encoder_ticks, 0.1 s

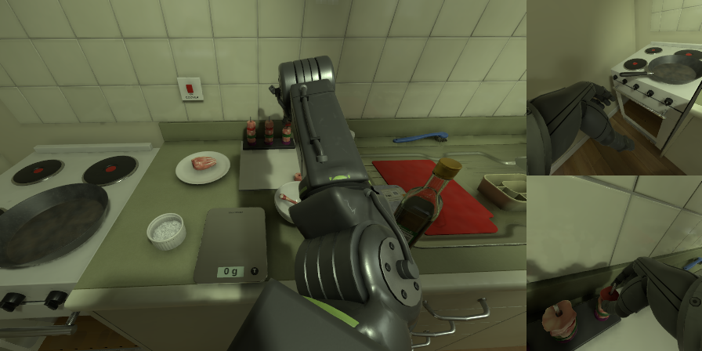R joints 127 47 142 51 -13 24 -112, 436 -800 117, 39 -9 -91, -24 -97 0, 16, tips 12 19 104, 12 57 105, 6 38 53, -8 36 47, -18 35 43. L joints 113 89 -96 125 87 -60 59, 459 294 211, 9 -46 -88, -98 -18 0, 72, tips 13 3 104, 18 -82 105, 4 -82 105, -11 -82 102, -23 -83 89. Torso joints 747. Base. Head -58 40. Camera 98 -73 497, 41 -65 -64, -85 -53 0
3490,2582,3658,2624,1895,2319,777,16,12,19,104,12,57,105,6,38,53,-8,36,47,-18,35,43,3336,3063,953,3472,3042,1367,2720,72,13,3,104,18,-82,105,4,-82,105,-11,-82,102,-23,-83,89,747,0,0,2048,1389,2502

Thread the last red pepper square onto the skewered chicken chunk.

3464,2588,3670,2626,1898,2299,784,1,13,30,101,14,46,102,6,38,53,-8,36,47,-18,34,43,3336,3064,953,3472,3042,1367,2720,72,13,3,104,18,-82,105,4,-83,105,-11,-82,102,-23,-83,89,747,0,0,2048,1390,2502
